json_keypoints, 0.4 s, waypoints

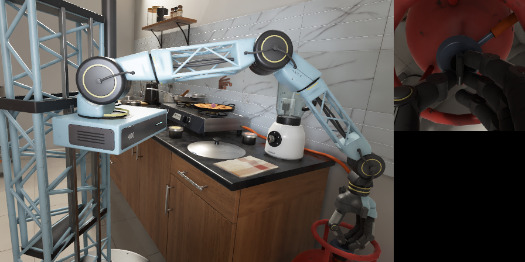R 863 179 643, 0 -1 -100, 100 9 0, 5, tips 0 -15 175, 30 13 177, 0 14 177, -30 6 175. Base. Camera 506 -667 1157, -22 95 -23, 97 24 7
{"arm": {"points": [863.1, 180.0, 762.7, 850.3, 178.1, 642.7, 875.0, 180.4, 642.6], "thumb": [0.0, -14.6, 174.9], "index": [30.3, 12.8, 177.3], "middle": [0.0, 13.6, 177.4], "ring": [-30.3, 5.5, 175.2]}, "base": [0.0, 0.0, 0.000]}

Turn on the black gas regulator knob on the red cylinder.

{"arm": {"points": [874.3, 181.8, 762.6, 866.3, 174.8, 642.6, 882.0, 187.2, 642.5], "thumb": [0.0, -3.6, 169.9], "index": [30.3, 6.8, 175.3], "middle": [0.0, 5.9, 174.6], "ring": [-30.3, 6.5, 175.2]}, "base": [0.1, 0.0, -0.001]}
